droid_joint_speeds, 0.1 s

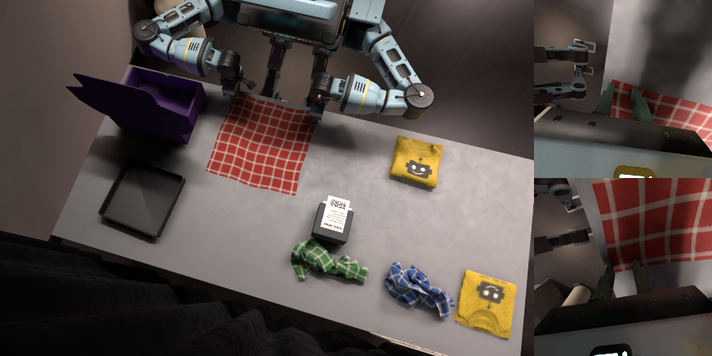R joints 126 46 -91 137 -89 89 1, 359 -160 823, 0 1 -100, 100 2 0, 32. L joints 122 48 -87 137 90 -92 1, 359 171 822, -1 0 -100, 100 1 -1, 30. Torso joints 292. Base. Camera 1040 232 2142, -28 -12 -95, -29 96 -4

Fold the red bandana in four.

[-0.06, 0.00, -0.04, 0.00, -0.09, -0.03, 0.00, 0.71, -0.05, 0.00, -0.04, 0.00, -0.08, 0.03, 0.00, 0.73, 0.000, 0.000, 0.000, 0.00]
